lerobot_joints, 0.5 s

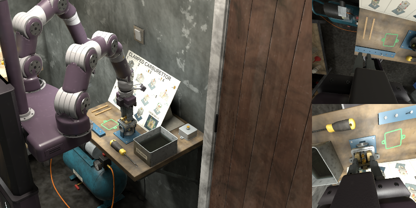R joints -27 33 50 69 0 29 -153, 424 0 113, 0 0 -100, -1 100 0, 33. L joints 14 14 45 99 0 21 -14, 379 268 181, 1 0 -100, -1 -100 0, 12. Torso joints 864. Base. Camera -500 -1341 1255, 53 64 -55, 77 -63 0
{"right_j1.pos": -27.5, "right_j2.pos": 32.6, "right_j3.pos": 49.7, "right_j4.pos": 69.0, "right_j5.pos": -0.2, "right_j6.pos": 28.5, "right_j7.pos": -152.9, "right_grip.pos": 36, "left_j1.pos": 13.9, "left_j2.pos": 13.8, "left_j3.pos": 45.1, "left_j4.pos": 99.4, "left_j5.pos": -0.1, "left_j6.pos": 21.2, "left_j7.pos": -14.3, "left_grip.pos": 13, "t1.pos": 863.8, "forward.pos": 0.0, "left.pos": 0.0, "turn_left.pos": 0.0}

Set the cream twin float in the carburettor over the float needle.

{"right_j1.pos": -27.5, "right_j2.pos": 33.0, "right_j3.pos": 49.8, "right_j4.pos": 68.8, "right_j5.pos": -0.1, "right_j6.pos": 28.2, "right_j7.pos": -152.9, "right_grip.pos": 33, "left_j1.pos": 13.9, "left_j2.pos": 13.8, "left_j3.pos": 45.1, "left_j4.pos": 99.4, "left_j5.pos": -0.1, "left_j6.pos": 21.2, "left_j7.pos": -14.3, "left_grip.pos": 13, "t1.pos": 863.8, "forward.pos": 0.0, "left.pos": 0.0, "turn_left.pos": 0.0}
